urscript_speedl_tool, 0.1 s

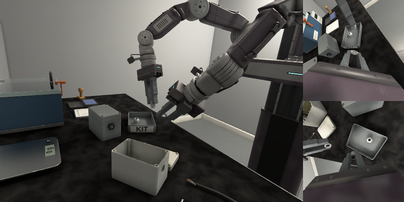R 17 207 709, 16 93 -33, -65 35 68, 19. L 56 222 575, -48 70 52, 84 55 4, 25. Camera 1176, 2 28 96, 100 -6 0

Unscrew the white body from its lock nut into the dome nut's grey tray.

speedl(in_tool([0.003, 0.099, 0.013, -0.89, 0.15, 0.49]), a=5) # right
rq_move(255) # right
speedl(in_tool([0.000, 0.000, 0.000, 0.00, 0.00, 0.00]), a=5) # left
rq_move(254) # left
